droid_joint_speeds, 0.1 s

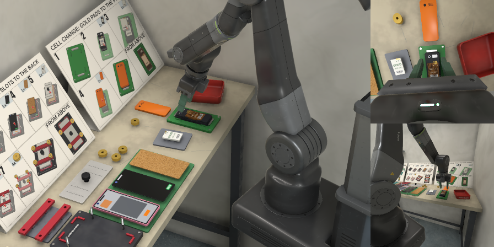R joints 1 26 107 10 31 -25, 492 -54 59, 29 8 -95, 28 -96 1, 46. Torso joints 432. Camera -565 1075 1144, 55 -58 -60, -74 -67 -3

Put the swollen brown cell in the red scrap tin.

[0.07, -0.10, 0.17, 0.06, -0.06, -0.13, 0.59, 0.000]
